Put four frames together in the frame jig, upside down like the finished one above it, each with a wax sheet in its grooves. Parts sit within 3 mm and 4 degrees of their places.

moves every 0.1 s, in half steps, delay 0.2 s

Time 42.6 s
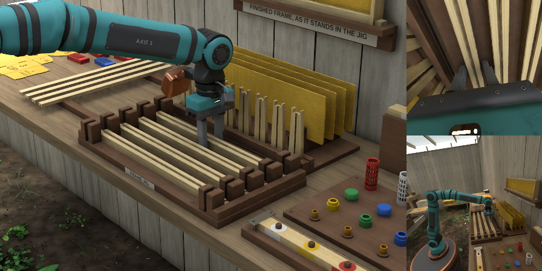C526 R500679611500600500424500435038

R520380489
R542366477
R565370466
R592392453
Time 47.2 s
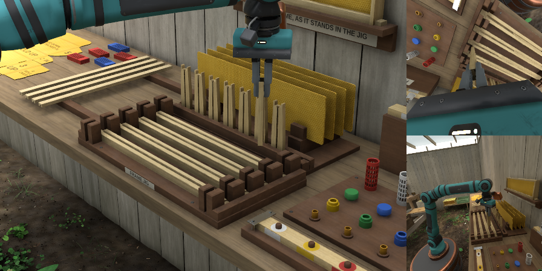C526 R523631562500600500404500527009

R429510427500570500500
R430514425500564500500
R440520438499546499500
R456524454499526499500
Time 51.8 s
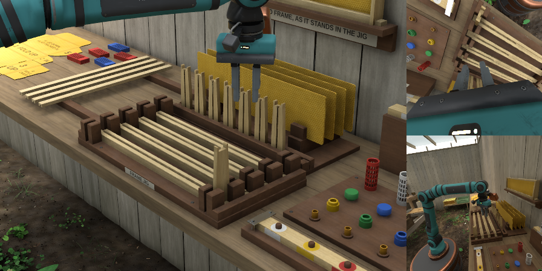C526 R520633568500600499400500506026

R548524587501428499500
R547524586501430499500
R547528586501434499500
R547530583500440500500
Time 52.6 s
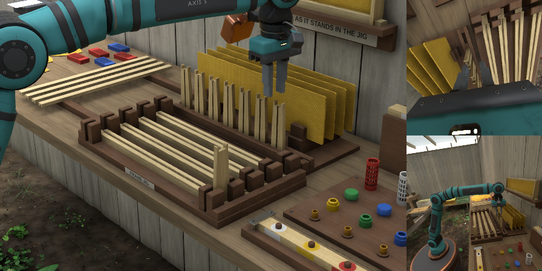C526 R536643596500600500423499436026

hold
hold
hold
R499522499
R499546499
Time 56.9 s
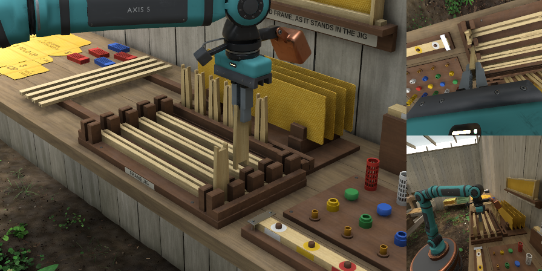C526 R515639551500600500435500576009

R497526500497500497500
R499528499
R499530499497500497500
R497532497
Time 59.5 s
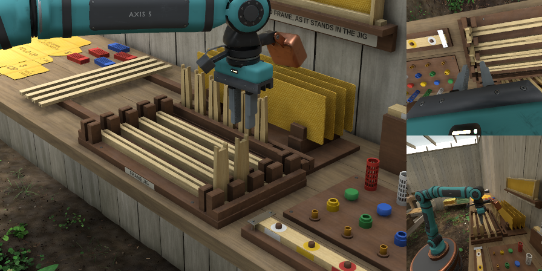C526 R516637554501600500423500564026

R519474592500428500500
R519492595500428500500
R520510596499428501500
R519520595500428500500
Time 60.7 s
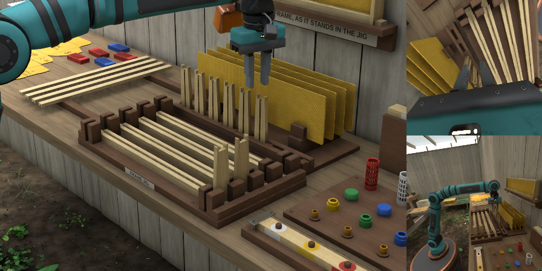C526 R527639600500600500415500447026

R503526525
hold
hold
hold
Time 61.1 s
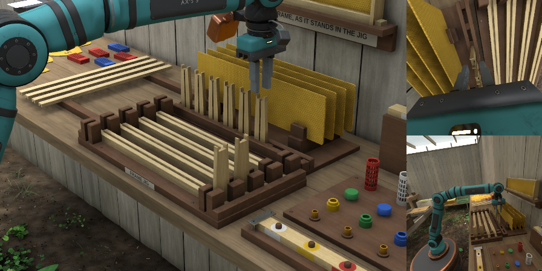C526 R529645609500600500424500434026

hold
R497522500
R497546500500502500500
R497560500
R499556499
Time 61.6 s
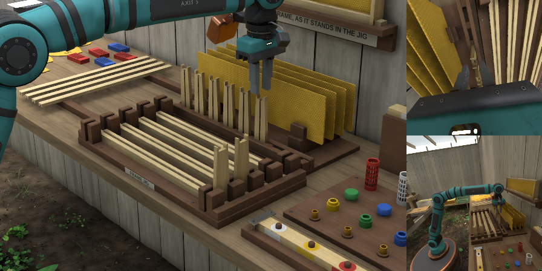C526 R528647609500600500424500435026

R497534497500500500500
R497516497500500500474
R496502499
hold
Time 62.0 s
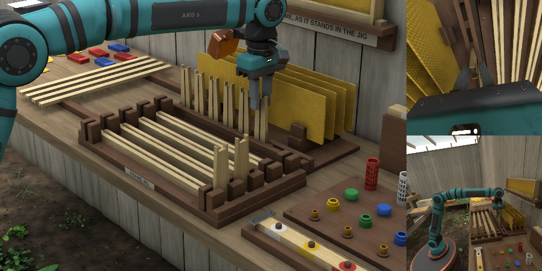C526 R529656609500600500424500435026

hold
R497492500
R497474500
R499448499
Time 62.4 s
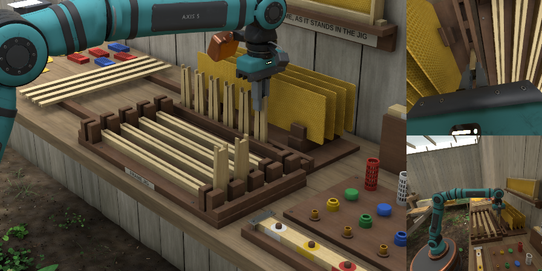C526 R528656609500600500424500435009

R497416494500504500500
R497396486500514500500
R494404469500532500500
R494424452500552500500
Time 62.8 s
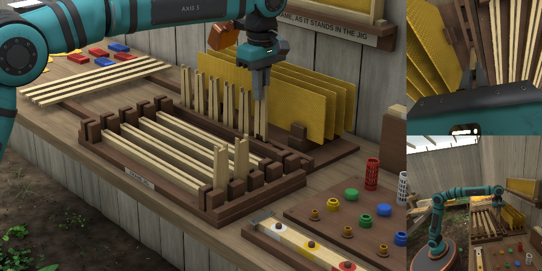C526 R529645608500600500422500437009

R493448439500566500500
R494462432500572500500
R494476429500572500500
R494482426499572499500
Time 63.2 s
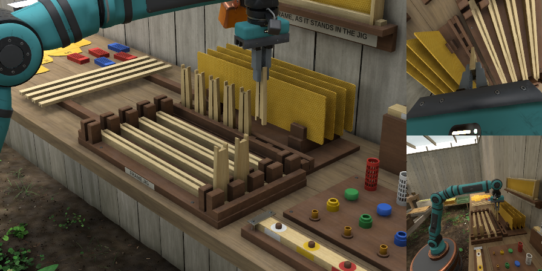C526 R528635599499600500406499467009

R493488425499572499500
R493492425499572499500
R493494425500572500500
R491496424500572500500
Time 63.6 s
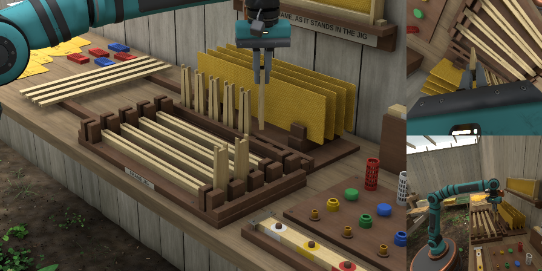C526 R527633587500600500400500509009

R491498424500572500500
R491498424499572499500
R493500422499572499500
R493506422499568499500
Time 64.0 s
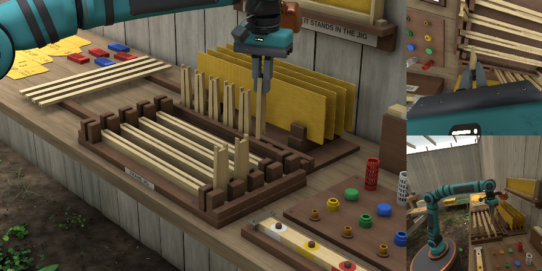C526 R526633574499600501413499550009

R494514432500550500500
R494520446500530500500
R496518467
hold
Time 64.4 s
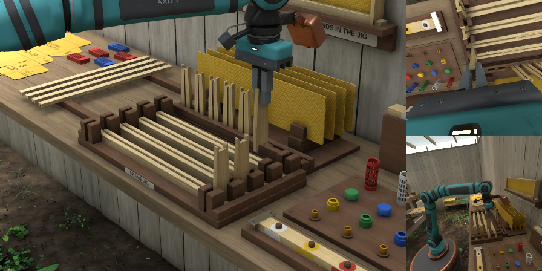C526 R526635562500600501434499575009

hold
hold
hold
R497506500
R497516500500500497500
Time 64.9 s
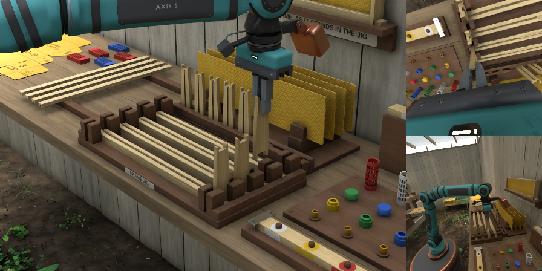C526 R526637560500600500435500576009

R499526501
R497526500
R497528500499500499500
R497526500
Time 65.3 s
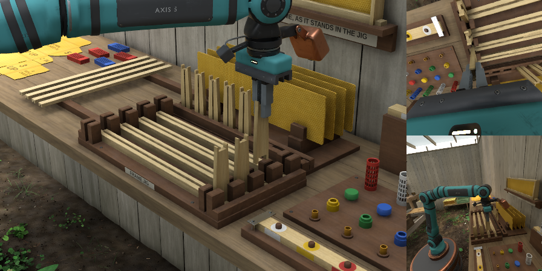C526 R526641560501600500435500576009

R499528499497500497500
R499532499497500497500
R500532497
R500532497
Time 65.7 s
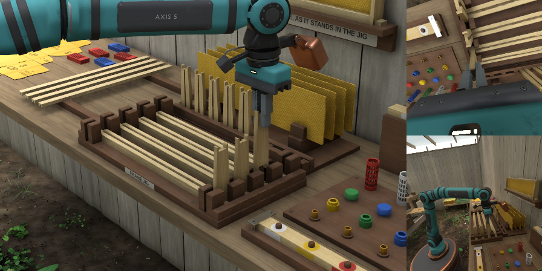C526 R526646560501600499435502576009

R499532496
R497530497500500500500
R496526499
R497522500501500501500
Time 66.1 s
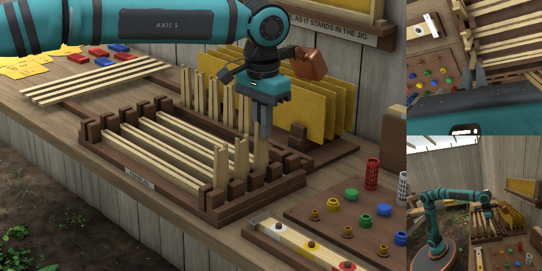C526 R526652560501600499435501576009

hold
R497504500
hold
R497498500
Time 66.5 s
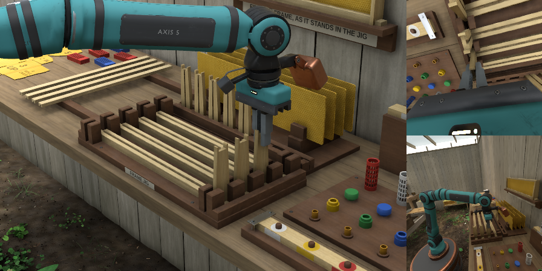C526 R526655560500600500435500576009

hold
hold
R497498500500500500517
R497496500
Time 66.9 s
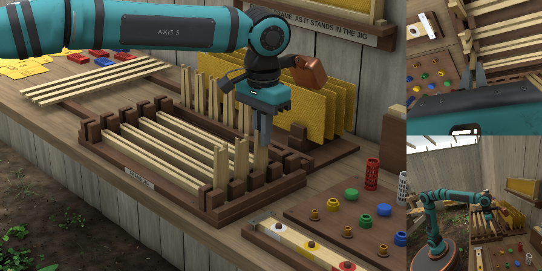C526 R526655560500600500435500576009

R497494500
R497490500
R497470500
R497446500501498499500
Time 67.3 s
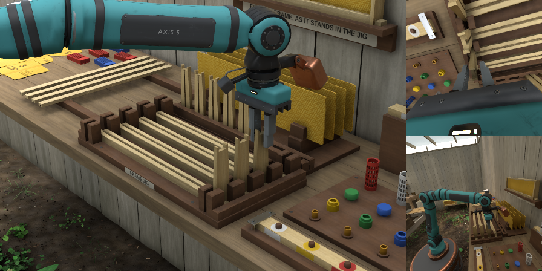C526 R526655560500600500435500576026

R497416506501488499500
R496396513500474500500
R494394528500456500500
R492404545500442500500
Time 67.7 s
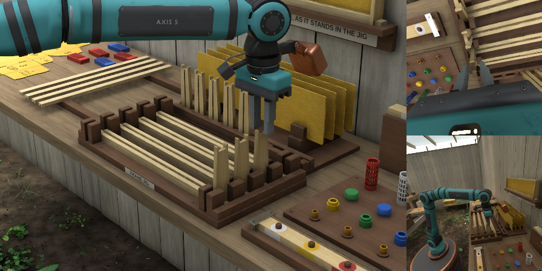C526 R526643561501600500431500572026

R489428565500432500500
R489448582500428500500
R488474595500428500500
R488494598500428503500
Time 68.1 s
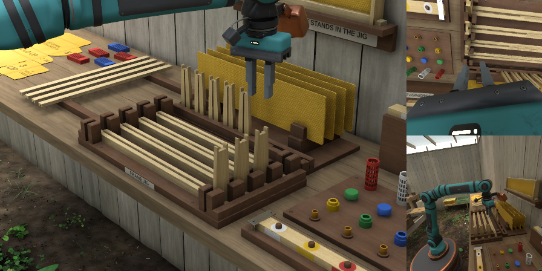C526 R525630571501600500409501542026

R486510599501428501500
R486520599500428500500
R488526598500430500500
R488528598500430500500
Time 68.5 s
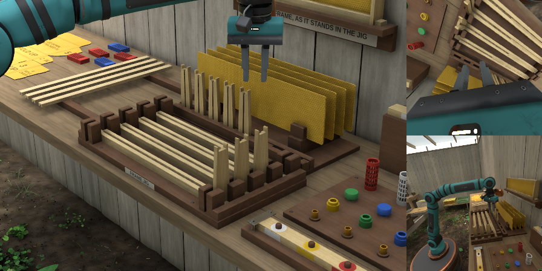C526 R523631588500600500400500501026

R486532596501428501500
R488534595501428501500
R486538596500432500500
R486540593500440500500
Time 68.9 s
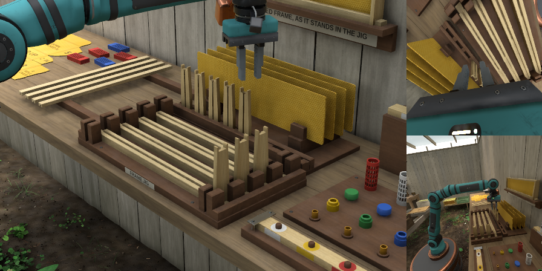C526 R521636604500600500409500459026

R489542576500458500500
R492540551
R494526525
hold
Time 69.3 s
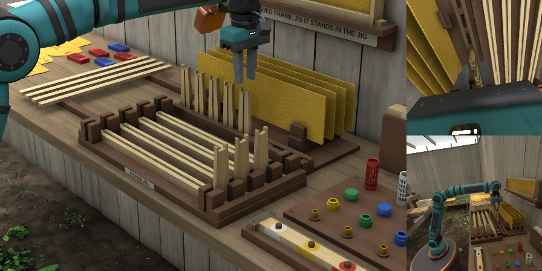C526 R520644618500600499424500435026

hold
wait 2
R497522500
R497546500
R497560500
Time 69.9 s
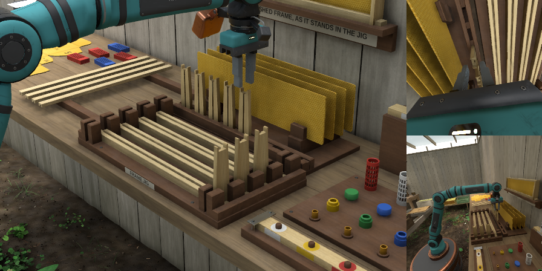C526 R520646619500600500424500435026

R499554499
R497534497
R499516499500500500474
R497502500
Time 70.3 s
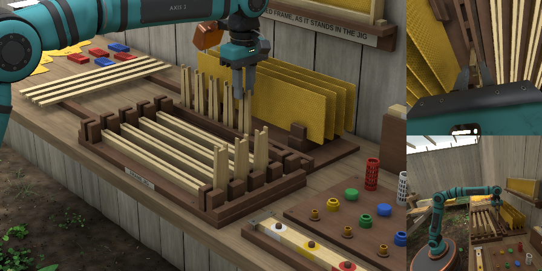C526 R520655619500600500424500435026

hold
hold
R497494500
R497474500
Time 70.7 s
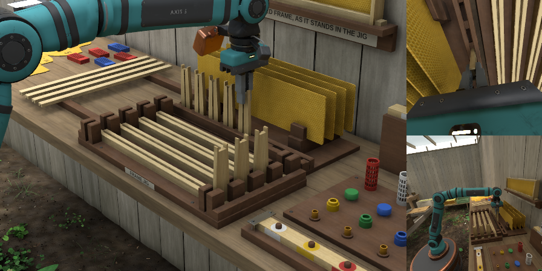C526 R520656619500600500424499435009

R497448497
R500414492501504499500
R503396483501514499500
R508402466500532500500
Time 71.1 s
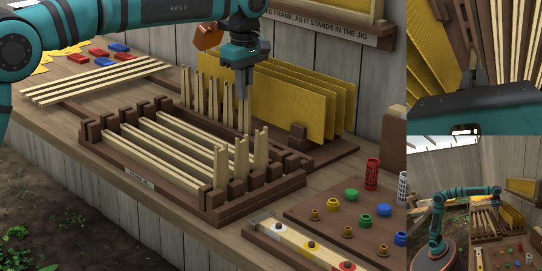C526 R520650619500600500423500436009

R512424450500552500500
R518450436500566500500
R519464429500572500500
R521474425500572500500
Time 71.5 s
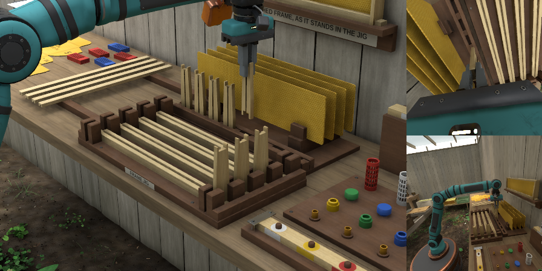C526 R522636612500600500410500457009

R522482424499572499500
R522488424499572499500
R521492422499574499500
R521494422500574500500
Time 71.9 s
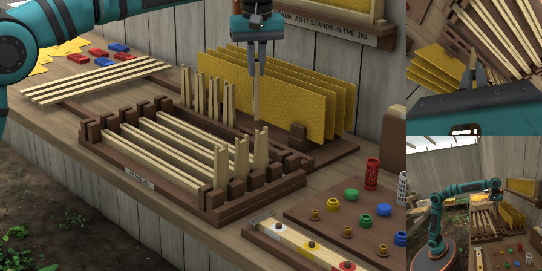C526 R526633599500600500400500499009

R522496421500574500500
R524498422500572500500
R524500422499572499500
R522504421499570499500
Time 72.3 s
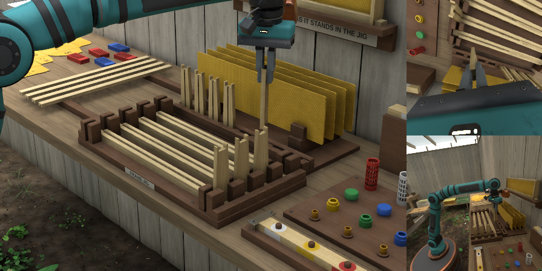C526 R531633586499600501409499541009

R522506421499566499500
R518514431499548499500
R514518446499530499500
R507516467
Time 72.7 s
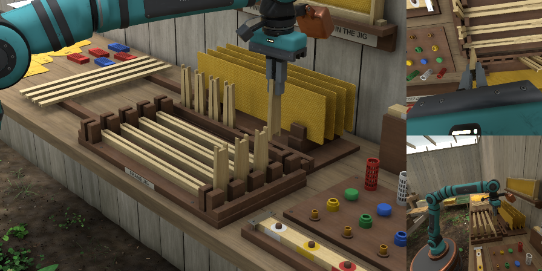C526 R535634573500600500431499572009

R503508486500504500500
hold
hold
hold
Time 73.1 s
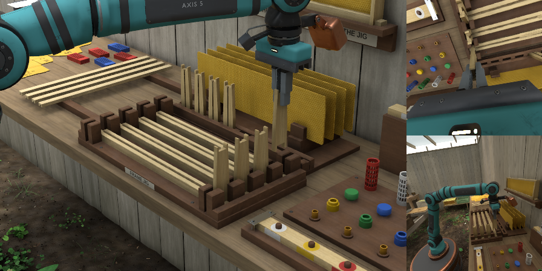C526 R536637569500600500435500576009

R497506500
R497516500
R497524500499500499500
R497526500
R496526499
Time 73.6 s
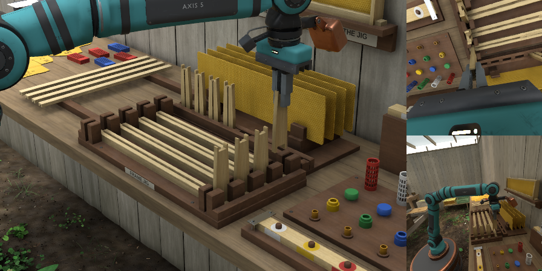C526 R536639569500600500435500576009

R497526500499500496500
R499528499
R499532499497500497500
R500534497
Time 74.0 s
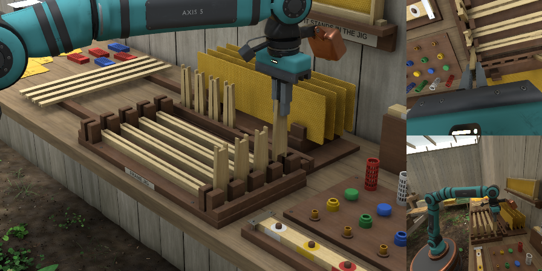C526 R536643569501600499435501576009

R500534497
R497532497
R497530497500500500500
R496526499501500501500
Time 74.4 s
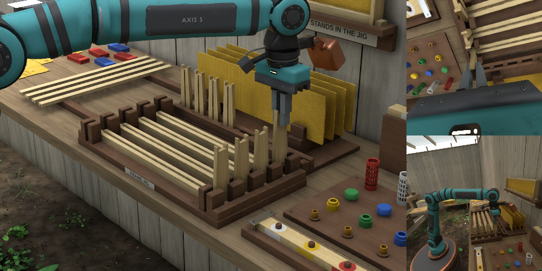C526 R536650569501600499435502576009

R497522500
R499512501503500500500
hold
hold
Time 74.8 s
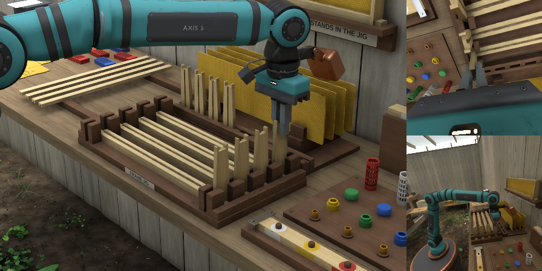C526 R536655569500600499435501576009

hold
hold
R497498500500500500517
R497496500
hold
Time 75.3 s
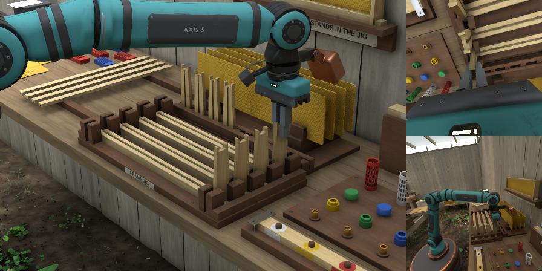C526 R536655569500600500435500576012

R496488499
R496470499
R497444500
R494406509501506499500
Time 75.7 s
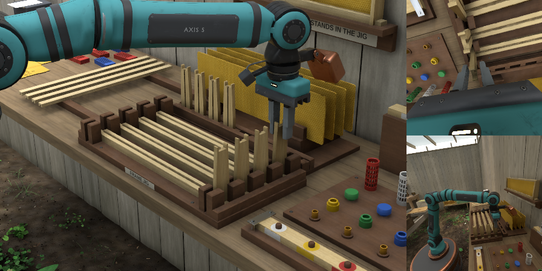C526 R536654569500600500435500576026

R486380520500516500500
R471370547500534500500
R455380574500550500500
R440408601500562500500
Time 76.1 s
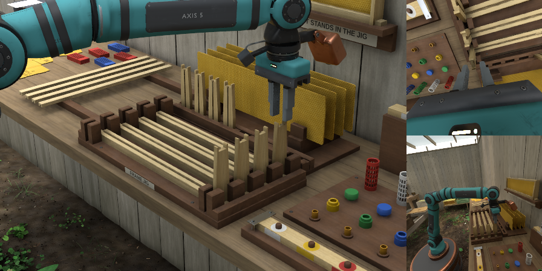C526 R535639571500600500439500580026

R430436619500566500500
R421466630500568500500
R419486636500568500500
R419504636501568501500
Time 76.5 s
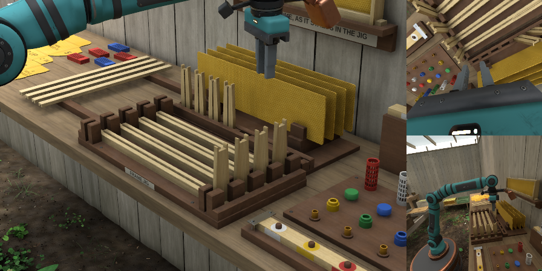C526 R526624588501600500471500596026

R420516638501566501500
R421524636501566501500
R420530638500568500500
R420532635500568500500
